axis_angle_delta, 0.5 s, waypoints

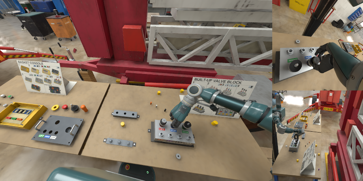R 392 -191 147, -2 -1 -100, -82 57 1, 30, tips 15 24 124, 24 69 126, 6 68 125, -10 41 62, -21 39 56. Base. Camera 130 10 698, 64 13 -76, 19 -98 0

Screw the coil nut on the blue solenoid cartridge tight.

position: 0.0 -0.1 0.0; rotation: 0.01 0.02 -1.00 13.8; gripper: 2.2; thumb: 0.0 0.5 0.1; index: 0.0 -0.5 0.0; middle: 0.0 -0.4 0.1; ring: 0.0 -0.1 0.4; little: 0.0 0.0 0.4
base: 0.0 0.0 0.0
